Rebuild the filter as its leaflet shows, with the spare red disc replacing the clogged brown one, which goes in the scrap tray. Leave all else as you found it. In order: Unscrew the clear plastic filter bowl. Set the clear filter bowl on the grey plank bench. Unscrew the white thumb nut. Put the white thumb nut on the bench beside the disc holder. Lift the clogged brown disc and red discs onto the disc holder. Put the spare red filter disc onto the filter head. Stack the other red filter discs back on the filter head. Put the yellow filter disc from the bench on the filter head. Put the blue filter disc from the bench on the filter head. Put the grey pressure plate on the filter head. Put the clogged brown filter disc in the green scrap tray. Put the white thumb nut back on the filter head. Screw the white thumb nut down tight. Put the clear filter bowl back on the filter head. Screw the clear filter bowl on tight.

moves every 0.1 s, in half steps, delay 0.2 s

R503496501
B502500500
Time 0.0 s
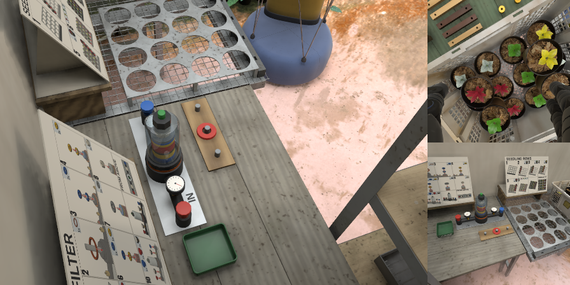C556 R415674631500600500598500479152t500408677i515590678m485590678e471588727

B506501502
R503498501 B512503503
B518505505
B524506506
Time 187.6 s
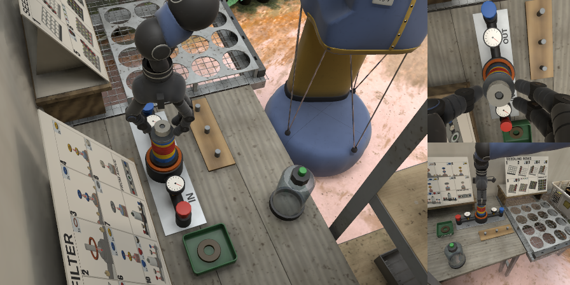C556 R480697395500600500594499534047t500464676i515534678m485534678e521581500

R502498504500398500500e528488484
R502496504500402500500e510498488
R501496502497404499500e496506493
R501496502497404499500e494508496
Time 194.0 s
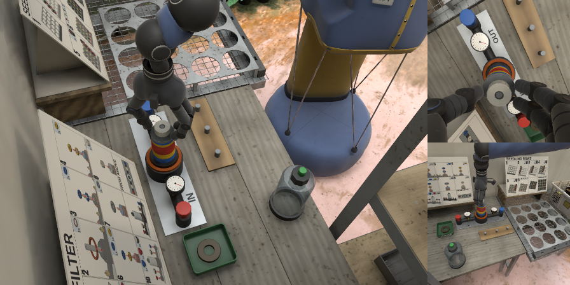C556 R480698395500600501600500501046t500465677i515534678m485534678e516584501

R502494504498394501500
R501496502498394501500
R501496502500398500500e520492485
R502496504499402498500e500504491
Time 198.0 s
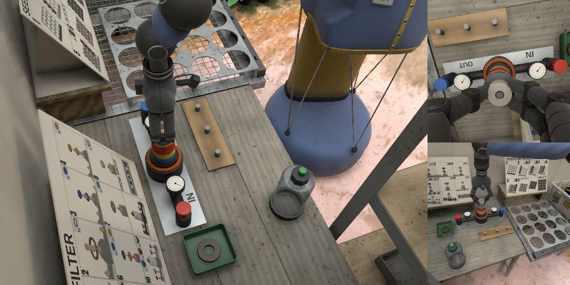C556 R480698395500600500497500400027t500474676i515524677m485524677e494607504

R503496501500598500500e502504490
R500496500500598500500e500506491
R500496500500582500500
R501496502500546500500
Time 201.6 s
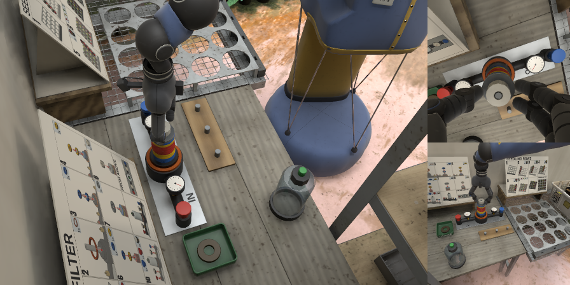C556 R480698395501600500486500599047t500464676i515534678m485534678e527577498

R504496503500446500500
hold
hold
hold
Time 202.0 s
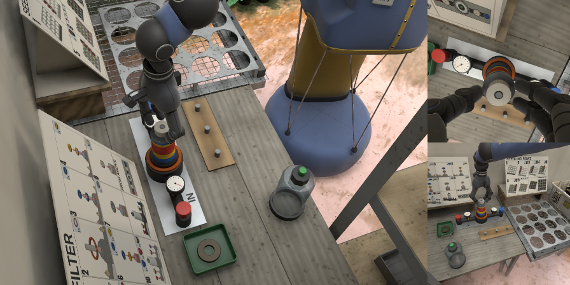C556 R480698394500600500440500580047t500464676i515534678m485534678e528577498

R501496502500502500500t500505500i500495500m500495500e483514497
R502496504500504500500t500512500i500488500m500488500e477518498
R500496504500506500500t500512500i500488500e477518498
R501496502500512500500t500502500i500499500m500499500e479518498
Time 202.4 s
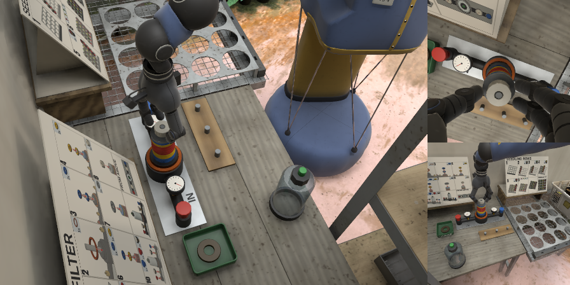C556 R480698394500600500441500581042t500467676i515531678m485531678e526578499

R501496502501548502500t500504498i500500499m500500499
R501496502501586502500t500510496i500496498m500496498
R502498504500606500500t500513495i500492497m500492497
R500498504500608500500
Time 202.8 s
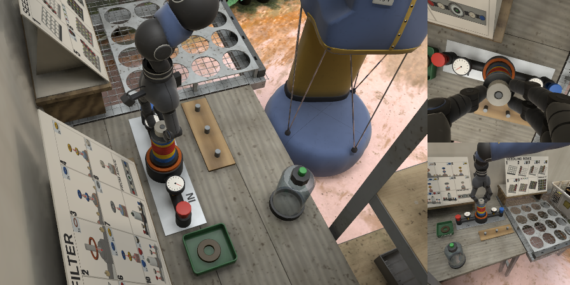C556 R480698394500600500462500593031t500472677i515525678m485525678e520581501

R502496504500608500500t500514496i500491498m500491498
R502496504501608502500
R502496504502608499500
R502496504502606499500
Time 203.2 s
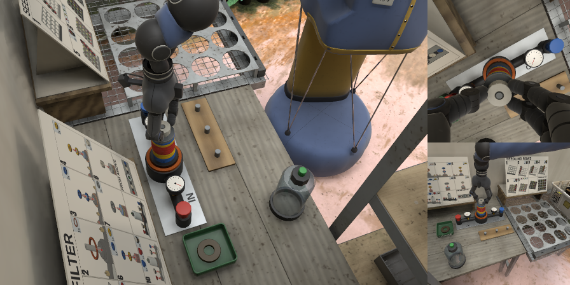C556 R480698394500600499540501592028t500473676i515523677m485523677e511588503

R502496504502600499500t500514495
R502496504501592502500e479528490
R502496504501590502500
R505496504500596500500
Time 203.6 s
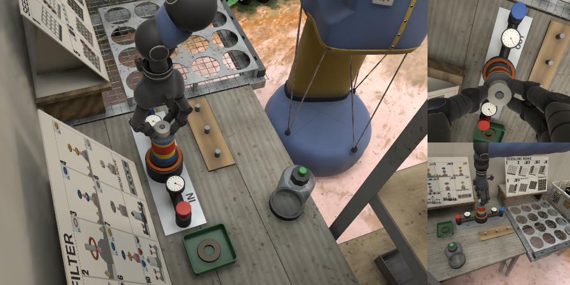C556 R479698394500600500592500540027t500473676i515523677m485524677e505594504

R504496503500602500500
R504496503502602499500
R504496503502602499500
R504496503500604500500
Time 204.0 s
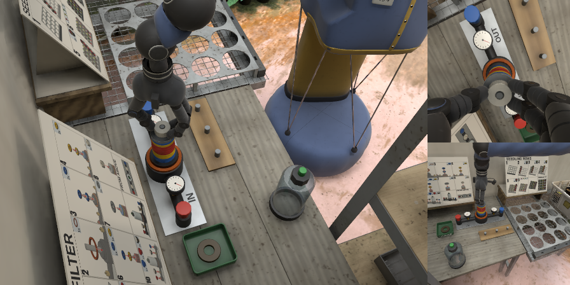C556 R479698394500600500595500470027t500473676i515523678m485524677e500600504

R504496503501602502500
R503496501501602502500
R503496501500602500500
R501496502500598500500e493516490
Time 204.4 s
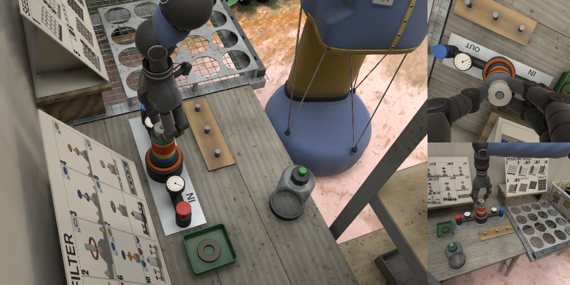C556 R480698395500600500549500413027t500473676i515523678m485524677e496605504

R501496502500592500500
R503496501500592500500e498510487
R501496502500596500500
R501496502500598500500e501506488
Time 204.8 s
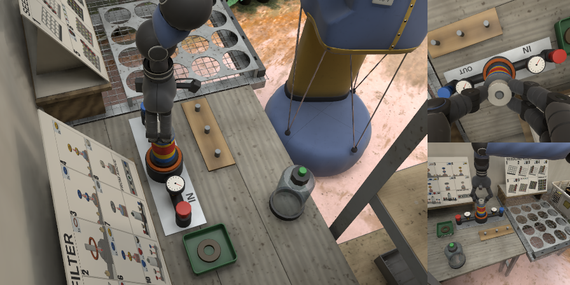C556 R480698395500600500481500402027t500473676i515523678m485523677e494608504

R501496502500598500500e503502489
R501496502500584500500
R501496502500548500500
hold
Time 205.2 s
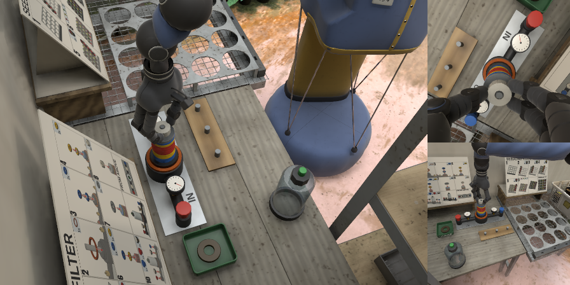C556 R480698395500600500422500438027t500473676i515523678m485523677e494609504

hold
R501496502500496500500t500512497i500493498m500493498e509490491
R499496503500494500500t500505499i500497499m500497499e515482490
R501496502500486500500t500499500i500501500m500501500e516480492
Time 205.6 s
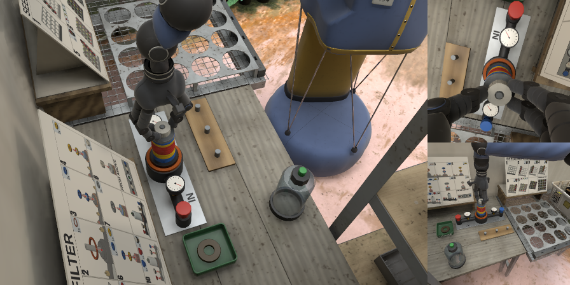C556 R480698395500600500414500449027t500473676i515523677m485523677e494608504

R501496502500474500500t500498500i500502500m500502500
R501496502500444500500t500498499i500503500m500503500e505498493
R501496502499416498500t500497500i500504500m500504500
R501496502499402498500t500493500i500508500m500508500
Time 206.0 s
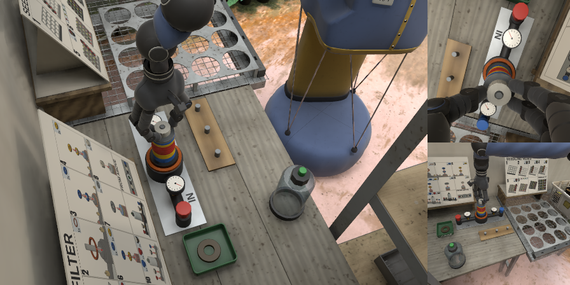C556 R480698395500600500422500437032t500471677i515525678m485525677e497604504

R502496504498398501500t500492500
R504496503498396501500t500496500i500505500m500505500
R504496503500396500500t500500501
R501494502500396500500t500502500
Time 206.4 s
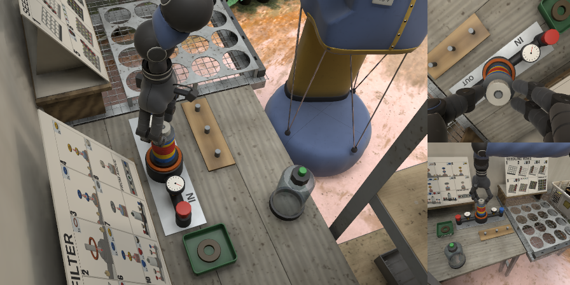C556 R480698395500600500483500401046t500463676i515532678m485532678e500600504

R501494502500396500500
R502494504498396501500e531472491
R504496503498394501500
R504496503498392501500
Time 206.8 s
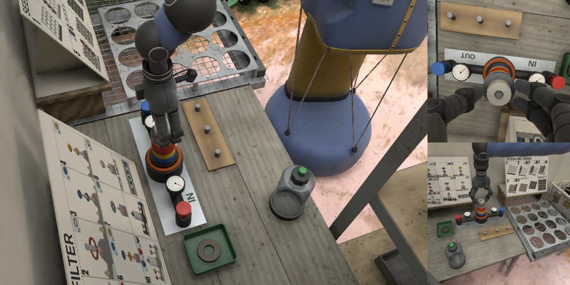C556 R480698394500600501556500417046t500465677i515533678m485533678e506593503

R501496502499392498500
R501496502500392500500
R502496504498392501500
R504496503498392501500
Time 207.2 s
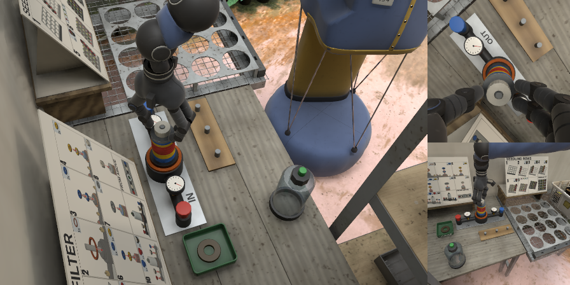C556 R479698394500600500598500482046t500465676i515533678m485534678e514586502

R502496504499392498500
R503494501500394500500
R501496502498396501500
R502496504497400499500e525486487
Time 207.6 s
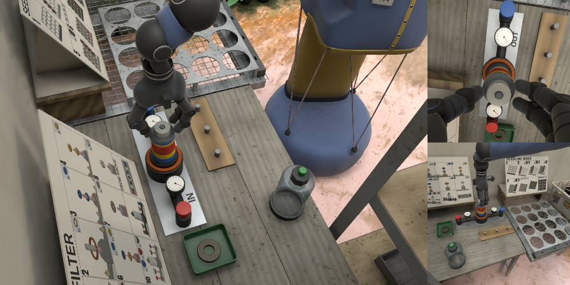C556 R480698395500600501581499558046t500465676i515533678m485534678e523580499

R502496504497402499500e507498492
R502494504498402501500e496506493
R501496502498402501500e492508493
R503496501500402500500e494508492
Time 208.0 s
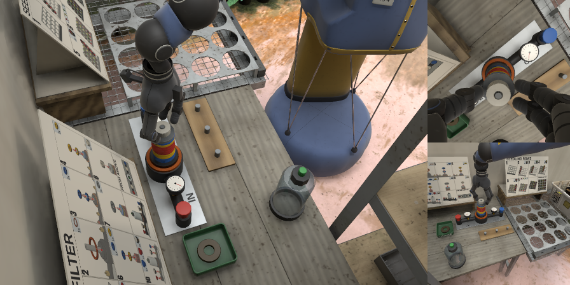C556 R480698395500600500521500598046t500465676i515534678m485534678e527577499

R504496503500402500500e493508490
R502496504500402500500e494510492
R501494502500430500500
R501496502500470500500
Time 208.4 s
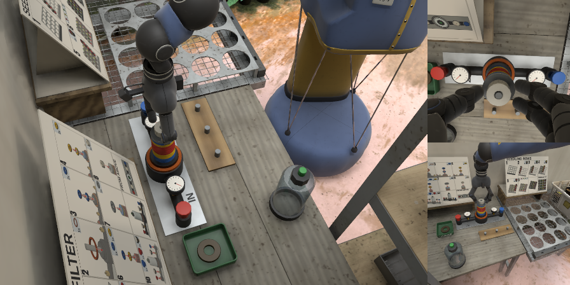C556 R480698395500600500451500587046t500465676i515534678m485534678e527577499

hold
hold
Rt500501500i500499500m500499500e481514498
R504496503500504500500t500510500i500491500m500491500
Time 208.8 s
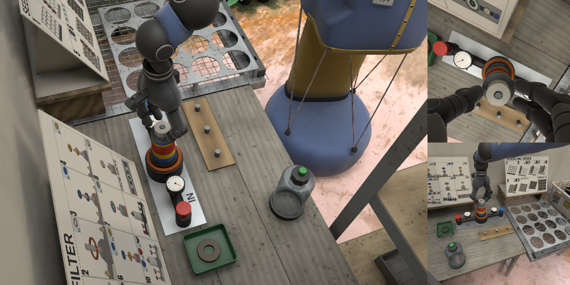C556 R480698394500600500432500574046t500465676i515534678m485533678e528577498

R504498503500506500500t500512500i500489500m500489500e477518498
R503496501500514500500t500507500i500494500m500494500e474522498
R501496502500548500500t500501499i500501500m500501500
R502498504500586500500t500505497i500499499m500499499
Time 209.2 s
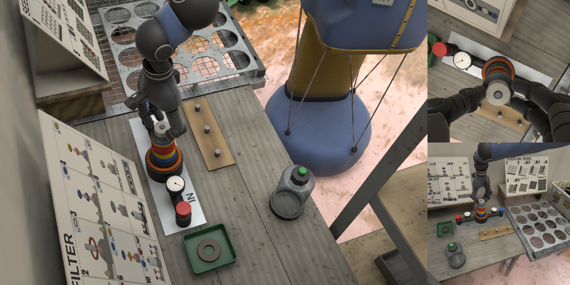C556 R480698394500600500435500576030t500472677i515525678m485525678e524579500

R502498504500608500500t500511495i500494497m500494497
R500498504500612500500t500512496
R500496504503610501500t500514496i500491498m500492498
R502496504503610501500m500493499
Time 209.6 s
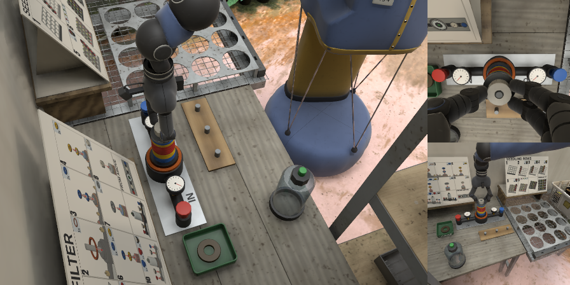C556 R480698394500600499492501600029t500473676i515525677m485524676e515585503

R502496504501610502500
R503496505500606500500
R503496505502598499500i500493498
R502496504502590499500e483526489
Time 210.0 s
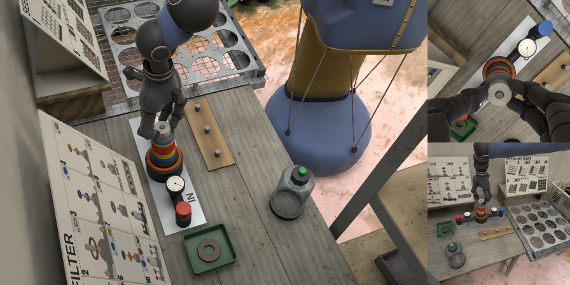C556 R480698394500600499566501575028t500473676i515524677m485523677e507592504

R502496504501588502500
R505496504501596502500
R505496504500602500500
R505496504502604499500
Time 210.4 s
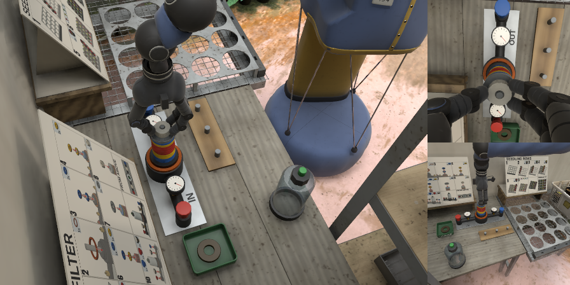C556 R479698394499600500599501517028t500473676i515524677m485524677e503597504

R505496504502604499500
R504496503500604500500
R504496503500602500500
R504496503500600500500
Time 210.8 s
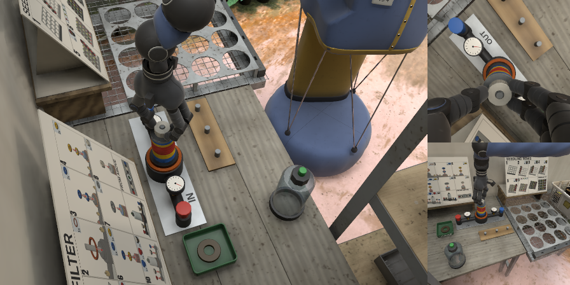C556 R479698394500600500583500444028t500473676i515524677m485524677e497603504

R505496502500600500500
R505496502500596500500e494516488
R503496501502592499500e502506486
R503496501502590499500e509494486
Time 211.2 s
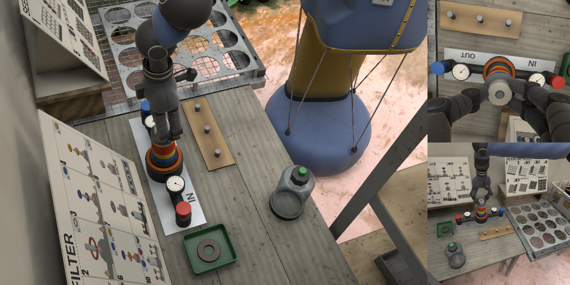C556 R480698395500600500523500403028t500474676i515524677m485524677e494607504

R503496501500594500500
R503496501501598502500
R502496499500598500500e493518490
R502496499500594500500e498510492
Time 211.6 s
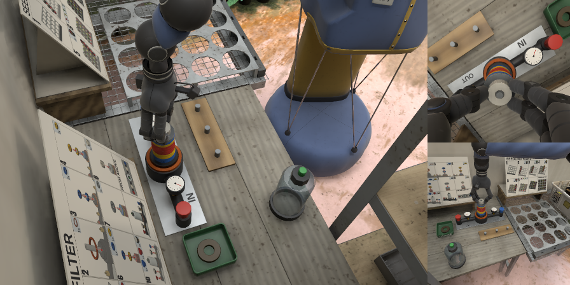C556 R480698395500600500456500410028t500474676i515524677m485524677e494608504

R501496502500568500500
R501496502500532500500
hold
hold
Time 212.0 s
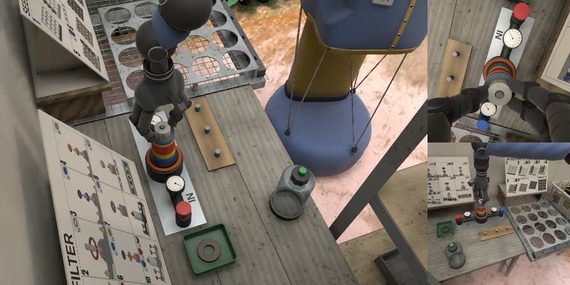C556 R480698395500600500415500448028t500474676i515524677m485524677e494609504

R500496500500496500500t500512496e507494492
R500496500500492500500t500505498i500497499m500497499e512486494
R501496502498486501500t500499500i500501500m500501500e515482494
R501496502498474501500t500499500i500502500m500502500e508494494
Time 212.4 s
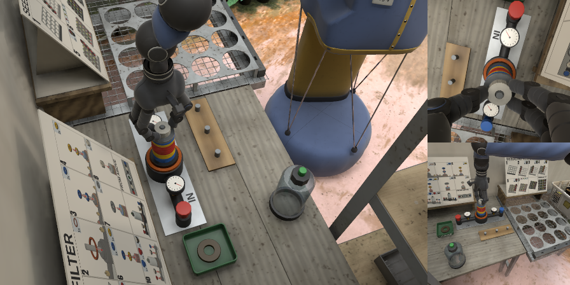C556 R480698395500600500414501448028t500473676i515524677m485523677e495607504

R501496502500444500500t500498500i500503500m500504500
R501498502500416500500t500497500i500504500m500504500
R504496503500400500500t500494500i500507501m500507501
R504494503500396500500t500494500m500506501
